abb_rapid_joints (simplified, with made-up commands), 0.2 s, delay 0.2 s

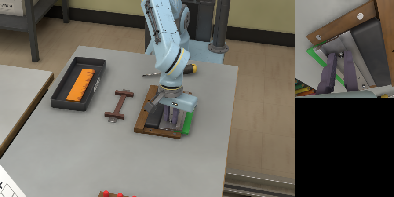R joints 9 45 34 76 -48 78 -161, 654 95 35, 0 0 -100, -24 -97 0, 14. Torso joints 412. Camera 1795 258 903, -80 -16 -57, -21 98 3
MoveAbsJ [9.5,45.3,33.9,76.1,-47.9,78.3,-161.2], v10, fine, tool0;
g_MoveTo 14.4;
Set_torso [412.3];

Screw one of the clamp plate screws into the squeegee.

MoveAbsJ [9.3,45.4,33.9,76.3,-47.9,78.0,-160.9], v10, fine, tool0;
g_MoveTo 7.2;
